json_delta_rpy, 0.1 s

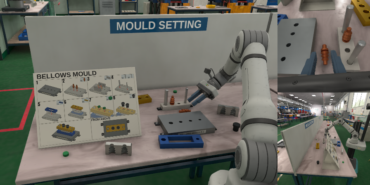R 248 -519 64, 70 42 -58, 52 -85 0, 32. Base. Camera 279 595 622, 19 -88 -43, -97 -22 2

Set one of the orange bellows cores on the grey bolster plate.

{"arm": {"rotation": {"roll": 0.1, "pitch": -0.2, "yaw": 0.0}}}
